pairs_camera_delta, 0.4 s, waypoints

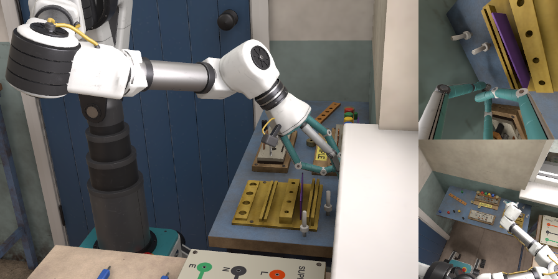R 255 75 1084, 64 73 25, -29 -8 95, 18, tips 0 -12 200, -18 -10 179, -11 6 200. Base. Camera 569, -7 -91 -41

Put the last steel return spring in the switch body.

position x=-65 y=-27 z=+67 rotation rx=-1.9 ry=-24.0 rz=-10.7 grip=-15 thumb thumb_x=+0 thumb_y=+4 thumb_z=-1 index index_x=+0 index_y=+0 index_z=+0 middle middle_x=+4 middle_y=-6 middle_z=-2 | base forward=+0 left=+0 turn_left=+0.0
